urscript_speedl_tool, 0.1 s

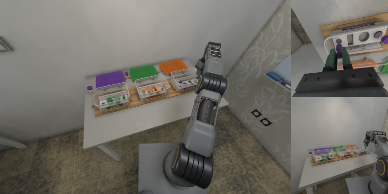R 403 525 629, 0 100 -1, -95 -1 -30, 17. Base. Head -2 52. Camera 642, 0 79 61, 100 0 0

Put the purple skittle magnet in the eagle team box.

speedl(in_tool([-0.008, 0.003, 0.048, 0.00, 0.00, 0.00]), a=5)
rq_move(220)
set_base([0.000, 0.000, 0.00])
set_head([0.00, 0.00])
